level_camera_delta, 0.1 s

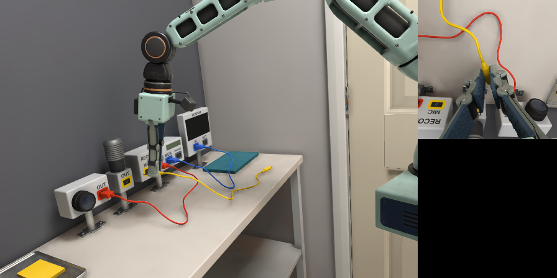R -160 223 730, -20 98 3, -15 0 -99, 10. Camera 360, -3 23 97, 99 13 0

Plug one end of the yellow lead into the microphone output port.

R483514517501518501490
